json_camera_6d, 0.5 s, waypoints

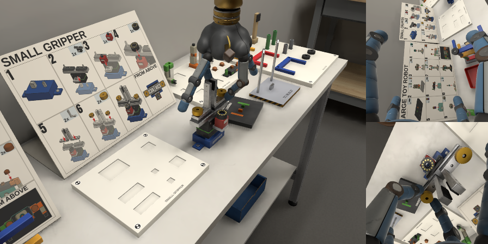R 100 -81 824, 1 82 58, -68 -42 60, 26, tips 0 -23 179, 137 0 165, 0 23 179, -135 0 167. L -339 74 250, 10 -9 99, 96 26 -7, 195, tips 0 110 179, 110 0 179, 0 -110 179, -110 0 179. Camera 1387, -1 -81 -58
{"right": {"position": [0.100, -0.081, 0.824], "rotation": [-0.732, 0.399, -0.552, -0.681, -0.415, 0.603], "gripper": 0.026, "thumb": [0.000, -0.023, 0.179], "index": [0.137, 0.000, 0.165], "middle": [0.000, 0.023, 0.179], "ring": [-0.135, 0.000, 0.167]}, "left": {"position": [-0.339, 0.074, 0.250], "rotation": [0.255, -0.960, -0.112, 0.962, 0.263, -0.070], "gripper": 0.195, "thumb": [0.000, 0.110, 0.179], "index": [0.110, 0.000, 0.179], "middle": [0.000, -0.110, 0.179], "ring": [-0.110, 0.000, 0.179]}}

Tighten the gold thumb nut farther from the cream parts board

{"right": {"position": [0.100, -0.082, 0.823], "rotation": [0.126, 0.570, -0.812, -0.992, 0.083, -0.095], "gripper": 0.019, "thumb": [0.000, -0.020, 0.178], "index": [0.146, 0.000, 0.158], "middle": [0.000, 0.019, 0.178], "ring": [-0.146, 0.000, 0.158]}, "left": {"position": [-0.339, 0.074, 0.250], "rotation": [0.256, -0.960, -0.113, 0.962, 0.264, -0.069], "gripper": 0.195, "thumb": [0.000, 0.110, 0.179], "index": [0.110, 0.000, 0.179], "middle": [0.000, -0.110, 0.179], "ring": [-0.110, 0.000, 0.179]}}
